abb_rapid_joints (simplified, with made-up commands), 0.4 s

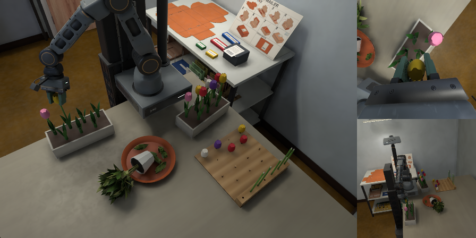R joints 104 12 120 29 41 -78, 19 -414 260, 26 -26 -93, -72 -69 -1, 34. Torso joints 516. Base. Camera 895 -476 1058, -49 41 -77, 59 81 5
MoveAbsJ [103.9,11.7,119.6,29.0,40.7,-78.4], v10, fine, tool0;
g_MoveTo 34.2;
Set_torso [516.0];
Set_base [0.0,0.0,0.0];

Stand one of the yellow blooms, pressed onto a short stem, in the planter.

MoveAbsJ [104.0,13.9,120.7,31.0,37.9,-81.1], v50, fine, tool0;
g_MoveTo 28.0;
